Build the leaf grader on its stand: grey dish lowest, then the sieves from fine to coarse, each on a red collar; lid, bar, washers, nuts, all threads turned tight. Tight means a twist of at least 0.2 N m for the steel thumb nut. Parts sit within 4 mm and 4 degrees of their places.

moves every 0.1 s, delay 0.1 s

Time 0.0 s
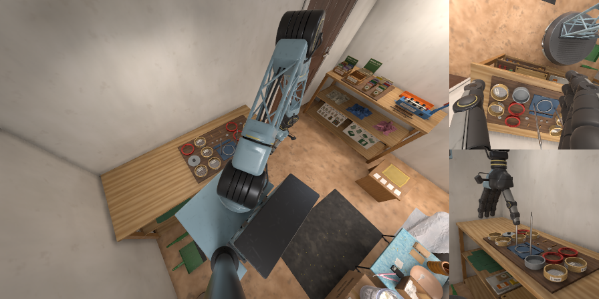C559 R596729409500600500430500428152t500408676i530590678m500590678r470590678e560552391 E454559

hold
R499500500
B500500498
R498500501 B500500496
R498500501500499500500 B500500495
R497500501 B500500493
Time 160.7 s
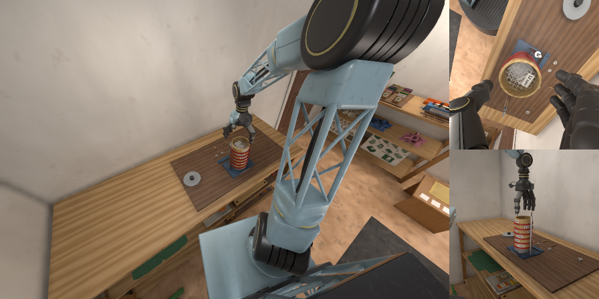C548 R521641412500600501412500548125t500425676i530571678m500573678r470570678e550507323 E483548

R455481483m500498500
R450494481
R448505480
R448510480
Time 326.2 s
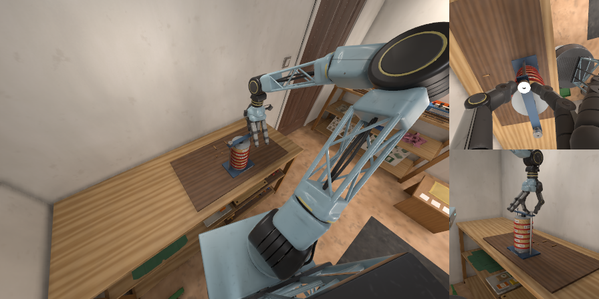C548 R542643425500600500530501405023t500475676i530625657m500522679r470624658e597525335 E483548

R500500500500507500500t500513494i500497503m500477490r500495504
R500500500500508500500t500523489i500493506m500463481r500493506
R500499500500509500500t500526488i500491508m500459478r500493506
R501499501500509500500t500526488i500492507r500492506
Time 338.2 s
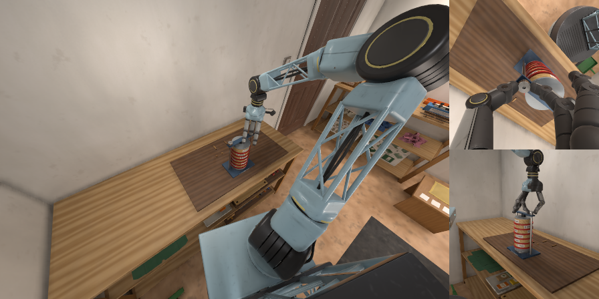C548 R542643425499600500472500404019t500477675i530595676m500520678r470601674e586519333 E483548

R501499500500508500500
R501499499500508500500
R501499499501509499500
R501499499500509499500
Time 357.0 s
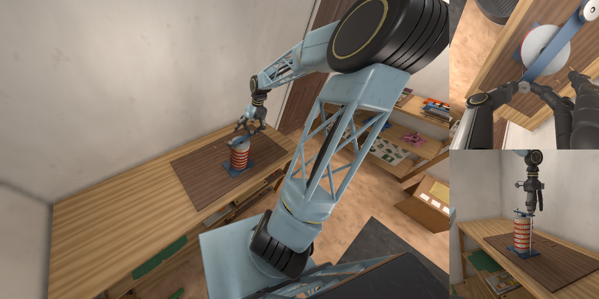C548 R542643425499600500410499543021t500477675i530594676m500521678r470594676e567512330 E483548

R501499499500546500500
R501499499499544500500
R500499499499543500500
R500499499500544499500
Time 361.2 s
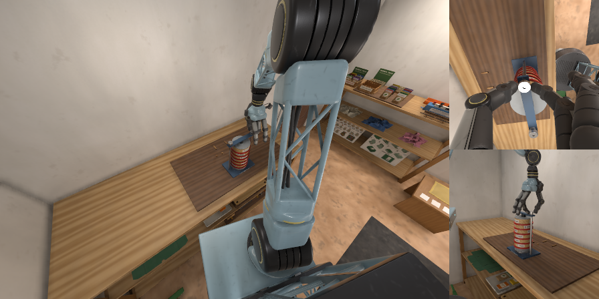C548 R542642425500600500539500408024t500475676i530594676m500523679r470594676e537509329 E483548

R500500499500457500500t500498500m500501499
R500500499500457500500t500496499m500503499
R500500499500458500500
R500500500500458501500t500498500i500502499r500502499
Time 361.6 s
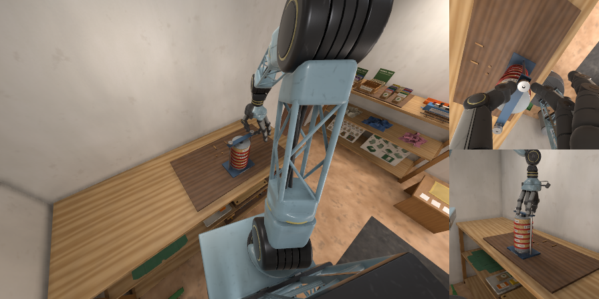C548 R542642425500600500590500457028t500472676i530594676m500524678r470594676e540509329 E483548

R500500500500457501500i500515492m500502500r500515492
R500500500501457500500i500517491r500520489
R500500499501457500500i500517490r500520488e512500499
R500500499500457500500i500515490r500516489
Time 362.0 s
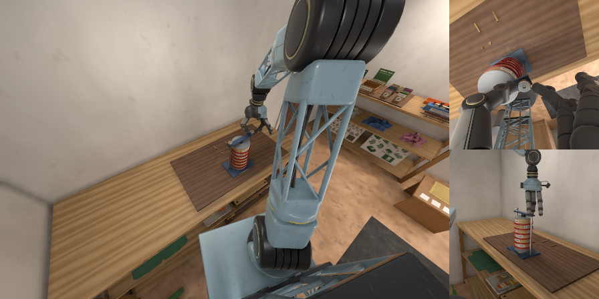C548 R542642425500600501598500520032t500471676i530608669m500526678r470610668e544508329 E483548

R501500500500458500500i500513490r500511491
R500500500500458500500i500510492r500507494
R500500500500458500500i500506495r500503497
R501500500500457500500
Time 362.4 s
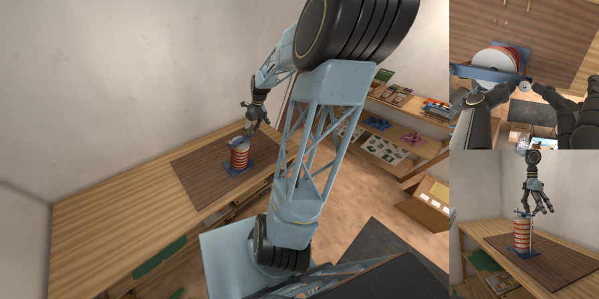C548 R543642424500600500572500569032t500471676i530621660m500526678r470621661e548509328 E483548

R501500500500457500500r500505496
R500500500500458500500
R500500500500457500500
R500500500500456500500r500501499
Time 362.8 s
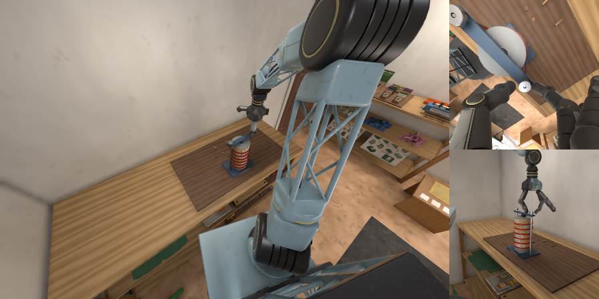C548 R543642425500600500507500600032t500471676i530625657m500526678r470624658e552509329 E483548

R500500500500456500500e514502501
R501500500500456500500
R501500501500456501500
R500499501500456500500
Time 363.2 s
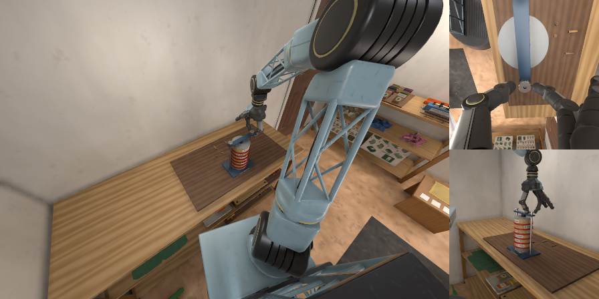C548 R543642425500600500443500582032t500471676i530625657m500526678r470625657e557510329 E483548

R500499500500456500500
R500500500500455500500
R500501500500455500500
R500501501500456500500
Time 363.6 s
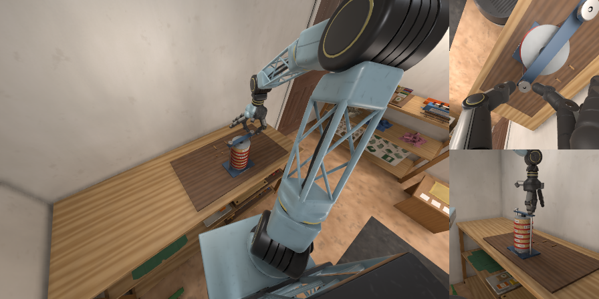C548 R543642425500600500404499528032t500471676i530625657m500527678r470625657e562510329 E483548

R499500500500456500500
R500500500500456500500e517505502
R500500500500455500500
R500500501500454500500
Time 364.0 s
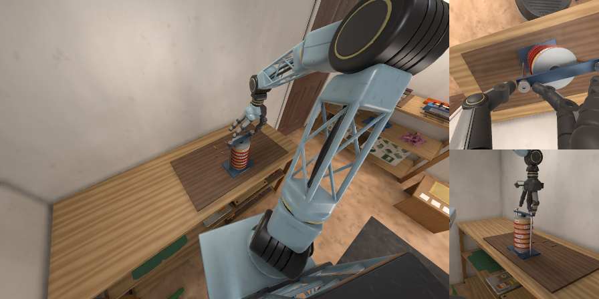C548 R542642425500600500407500462032t500471676i530625657m500527678r470625657e568512330 E483548

R499500500500454500500
R499501500500454500500
R500501500500456500500
R500501500500462500500e520508503
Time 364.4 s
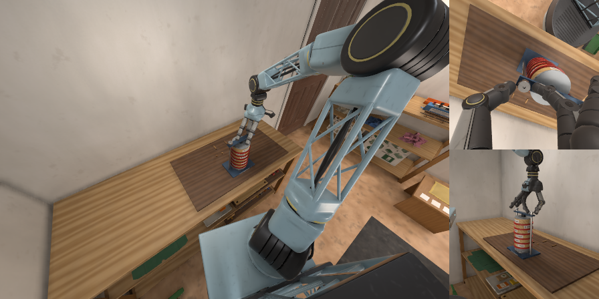C548 R542642425500600500446500416032t500471676i530625657m500527678r470625657e575514331 E483548

R499501500500472501500
R499501500500486501500
R500500500
hold
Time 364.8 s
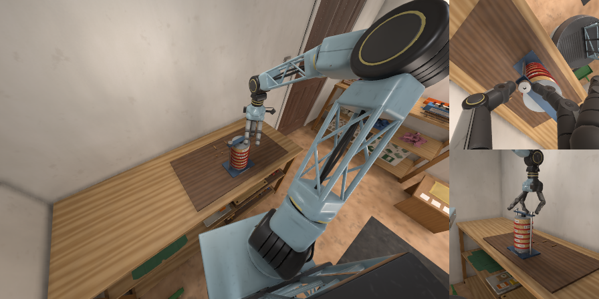C548 R542643425499600500486500401032t500471676i530625657m500527678r470625657e582517332 E483548

hold
R500500500500504500500t500503500m500498500
R500500500500507500500t500505500m500496500
R500500499500507500500
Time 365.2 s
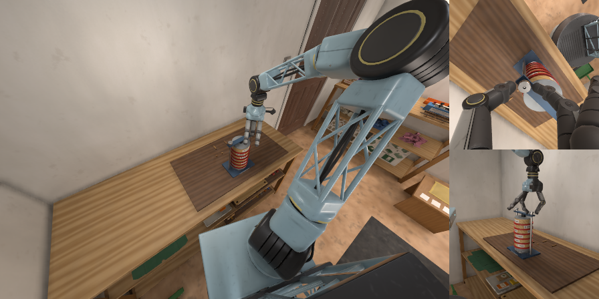C548 R542643425499600500484500401032t500471676i530625657m500526678r470625657e582517332 E483548

R500500500500507500500t500505500m500496500
R500500500500508500500t500505500m500496500
R500500500500508500500t500501500m500499500
R500500499500511500500t500504498i500498502m500493497r500498502
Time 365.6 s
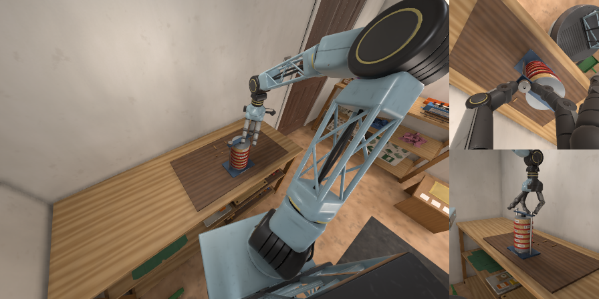C548 R542642425499600500471500404023t500476676i530625657m500523678r470625657e580516332 E483548

R501500499500515500500t500509497i500493506m500486495r500494505
R501500500500521500500t500512495m500482493r500493506
R500499500500526500500i500492506r500493506
R501499500500533500500t500513496i500492506m500483494r500492506
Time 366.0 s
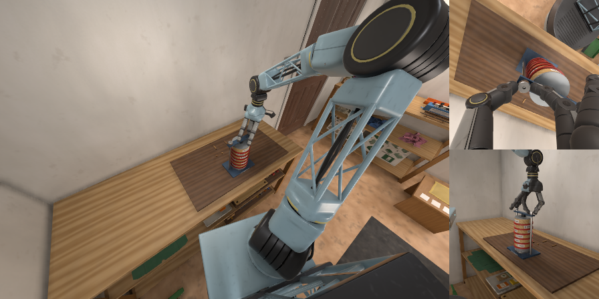C548 R542643425499600500447500415021t500477675i530619662m500521677r470619662e577515331 E483548

R501499500499539500500t500512496i500492506r500492506
R501499499499543499500i500492505r500492506
R501499499500545499500i500492505m500482494r500492505
R501499499500546500500i500492505
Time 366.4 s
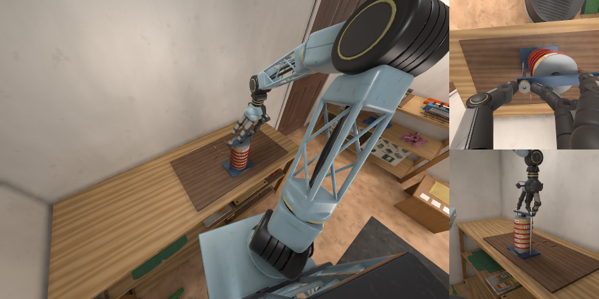C548 R542643425500600500408500460021t500477675i530609669m500521677r470611668e570513330 E483548

R501499499500546500500i500492505r500497502
R501499499500545500500i500493504m500482493r500496502
R500499499500544500500
R500499499500544500500e490498499
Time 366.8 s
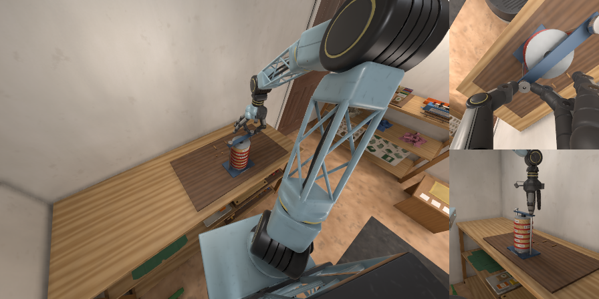C548 R543643425499600500404499528021t500478675i530600674m500522678r470604672e563511330 E483548

R501499499499544500500i500498501r500497502
R501499499499544500500i500498501r500496502
R500499499500544499500
R500499499500544499500m500481493r500499500
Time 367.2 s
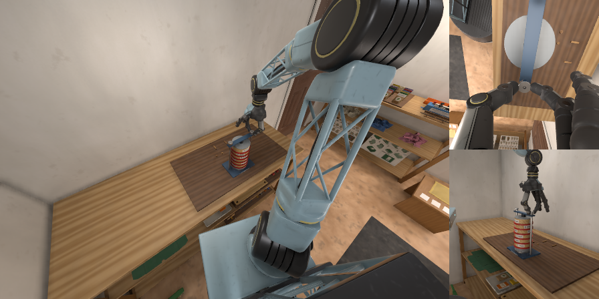C548 R543643425499600500442499581021t500478675i530598675m500522678r470600675e558510329 E483548

R500499499500544500500i500499500r500499500
R500499499500544500500r500498501
R500499499500544500500
R500499499499544500500i500498501r500497501
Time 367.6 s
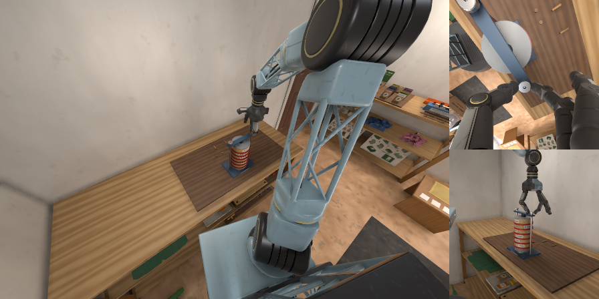C548 R543643425500600501505499600021t500478675i530597676m500522678r470598675e553509329 E483548

R500499499499544500500
R500499499500544500500
R500499499500544500500e494499499
R500499500500544500500
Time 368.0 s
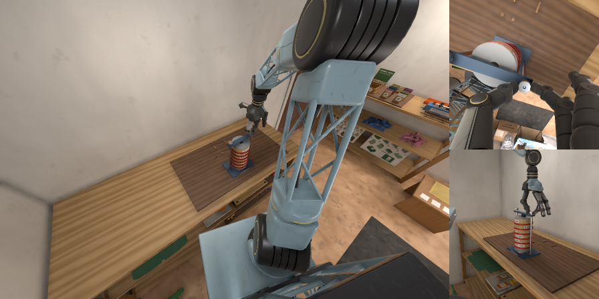C548 R543643424499600500559500581021t500478675i530595676m500522678r470595676e548509329 E483548

R500499500500544500500
R500499499500544500500
R500499500499544500500
R500499500499543500500
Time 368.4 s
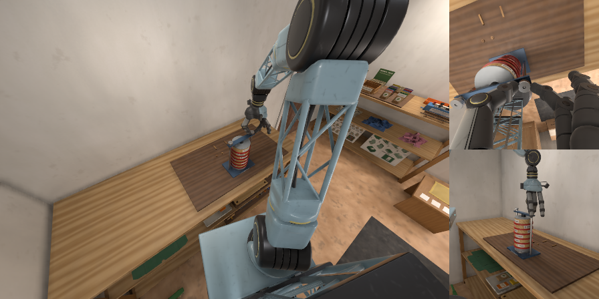C548 R543643424500600501596500526021t500477676i530595676m500521678r470595676e545508329 E483548

R500499500500543500500
R500499500500544500500
R501499500500544500500
R501499500500544500500e494500499
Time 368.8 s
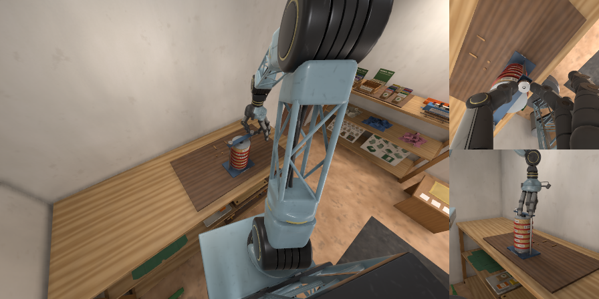C548 R542643425499600500589501454021t500477676i530595676m500521678r470595676e541509329 E483548

R501499500500544500500
R501499500500544500500
R501499500500542500500
R501499500500537500500
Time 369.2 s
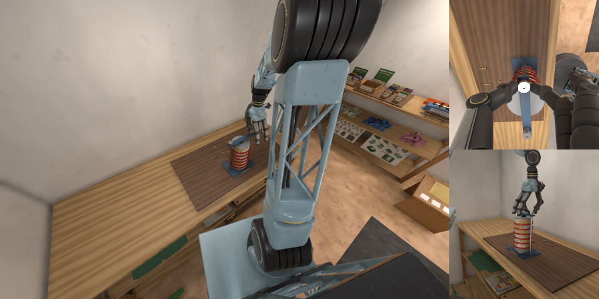C548 R542643425499600500549501413021t500477676i530595676m500521678r470595676e538509329 E483548

R501499500500527500500
R502499500500514499500
hold
hold
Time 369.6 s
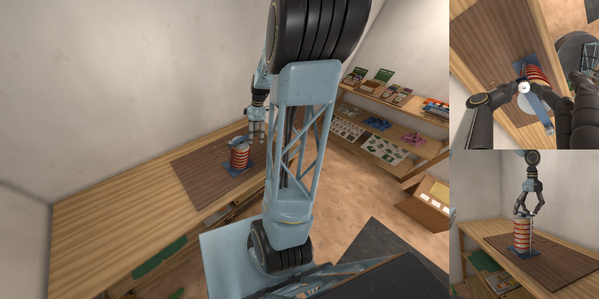C548 R543643425500600501509501400021t500477676i530595676m500521678r470595676e535509329 E483548

R500500500500500500500
hold
hold
hold
R501499500500498500500m500484494
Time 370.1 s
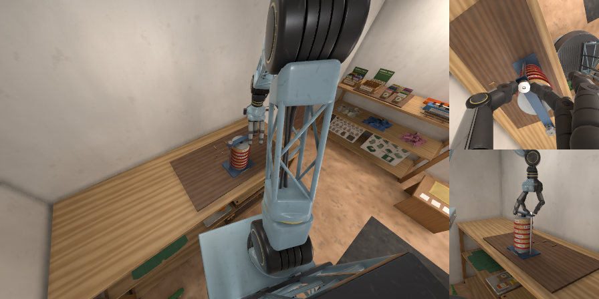C548 R542643425500600500509500400021t500477676i530595676m500521678r470595676e534509329 E483548

R501498500500491500500t500506498m500492497
R502498500500483500500t500499500m500499500
R501498500500474500500m500501500
R501498500500466500500t500499500
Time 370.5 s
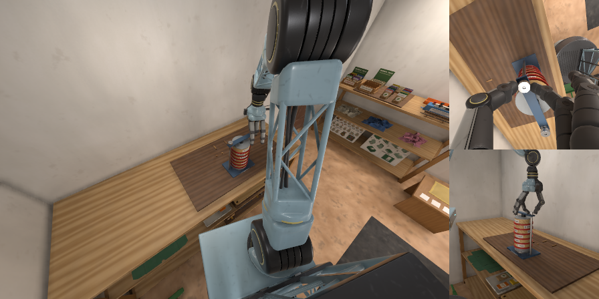C548 R543643425500600500522500402022t500476676i530595676m500521678r470595676e535509329 E483548

R500499499500461500500m500501500
R499499499500458500500t500499500m500501500
R499500499500457500500t500497500m500503500
R500500499500457501500
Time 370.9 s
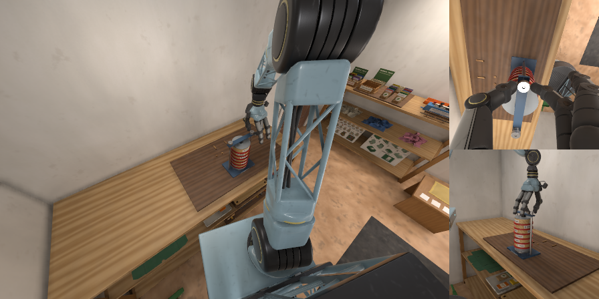C548 R543642425500600500571500429025t500474676i530595676m500523678r470595676e538509329 E483548

R500500499500457501500t500497499
R500500500500457500500i500512493r500512494
R500500500501458500500t500499500i500517491m500501500r500517491
R500500500500458500500i500523485r500517490
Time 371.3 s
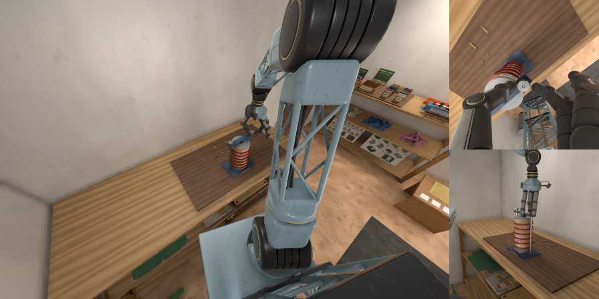C548 R542642425500600500599500487031t500471676i530597676m500525678r470597675e542509329 E483548

R501500499500457500500i500517488r500516489e512500500
R500500500500457500500i500513490r500514489
R501500500500457500500
R500500500500457501500i500504497r500506495
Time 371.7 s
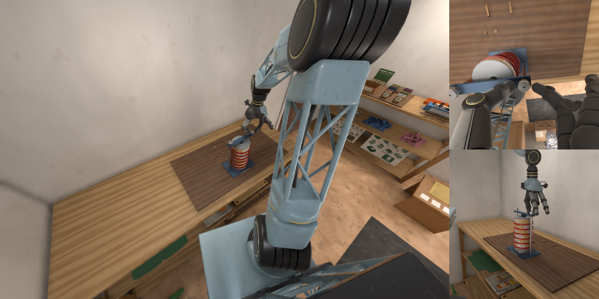C548 R543642424500600500587500550032t500471676i530620661m500526678r470618662e546509329 E483548

R500501500500457501500i500501499
R501501500500457500500r500502499
R500501500500458500500
R500501500500462500500i500502498
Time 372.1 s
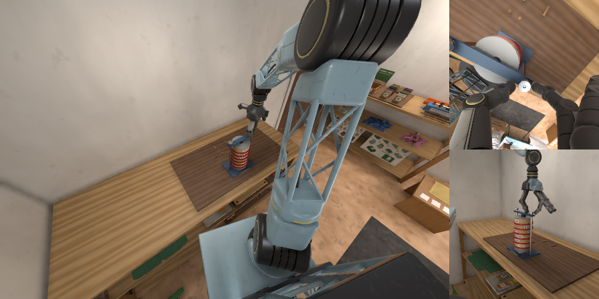C548 R543643425499600500546500589032t500471676i530624658m500526678r470624657e550509329 E483548

R501501500500468500500
R500500500500481500500
Ri500503497
hold
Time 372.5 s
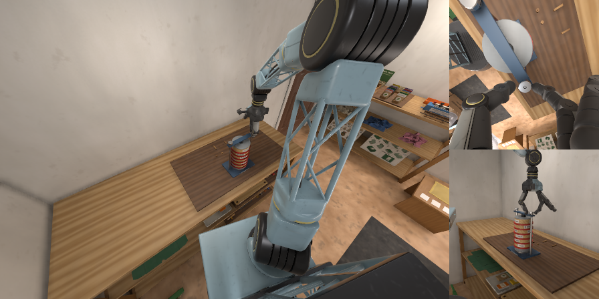C548 R543643425500600500493500600032t500471676i530622659m500526678r470625657e552509329 E483548

hold
R501500500500502500500t500504500i500502498m500497500
R501500499500505500500t500507500m500493500
R500500499500507500500t500510500m500490500
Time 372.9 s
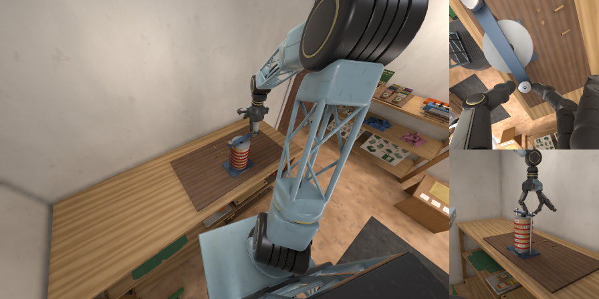C548 R543643425500600500494500600031t500471676i530622659m500526678r470625657e552509329 E483548

R500500500500507500500t500502499m500496498r500499501
R500500500500507500500t500508496i500500499m500484493r500496503
R500500499500507500500t500517492i500497502m500470485r500494505
R500500499500508500500t500524488i500494505m500462480r500493506
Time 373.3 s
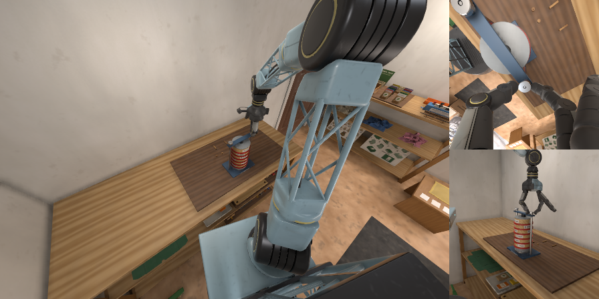C548 R543643425500600500504500600023t500477676i530621661m500523678r470624658e552509329 E483548

R500499499500509500500t500522489i500494504m500463481r500492506
R500499499500511500500t500524490i500496503m500462481r500492506
R499498499500515500500i500496503r500492506
R499498500500517500500t500521491i500493504m500464483r500492505
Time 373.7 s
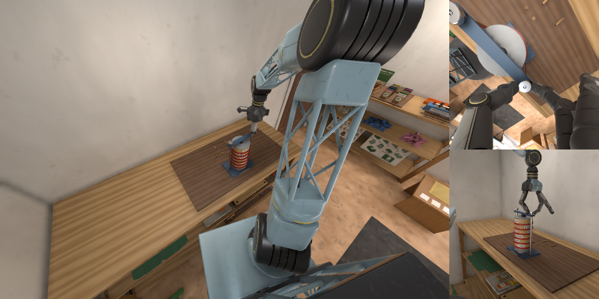C548 R543643424500600500518500598019t500479674i530612668m500521677r470614665e551509329 E483548

R499499500500518500500t500517493i500495503m500470487r500492505
R500499500500518500500t500519492m500467485r500492505
R499499500500518500500t500522490i500496502m500463482r500492504e500500499
R500499500500518500500t500524490i500495503m500462481
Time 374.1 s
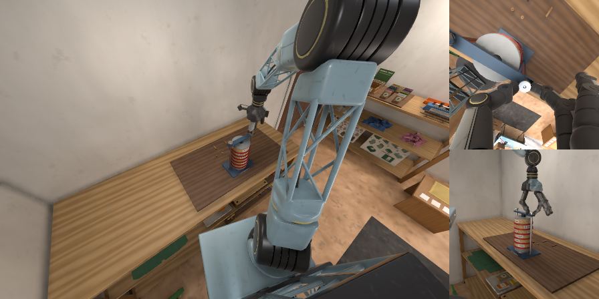C548 R543643424500600500540500591020t500479675i530606671m500521677r470606671e549509329 E483548

R500499500500518500500r500496502
R499499500500518500500t500522490i500496502m500465483r500495502
R500499500500519500500t500517493m500471488r500494502
R500499500500519500500i500498501m500473488r500495502
